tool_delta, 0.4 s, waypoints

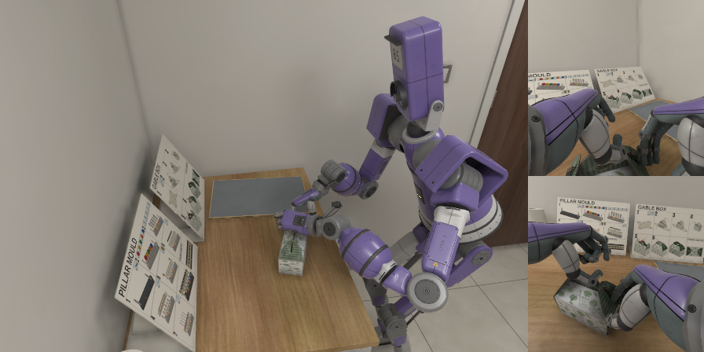R 110 853 998, -5 88 -47, -99 0 11, 25, tips 16 26 124, 21 64 125, 4 68 126, -13 68 122. L 54 811 963, -23 76 60, 92 37 -12, 15, tips 17 -26 107, 17 -68 108, 6 -44 74, -10 -40 66. Base. Camera 948, -2 54 84, 100 3 0

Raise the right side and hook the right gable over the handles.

R489497488499500500505t499498500i500507500m500502499r500502500 L494492481499499499514t499510501i499492500m500500499r500500500 B500501500
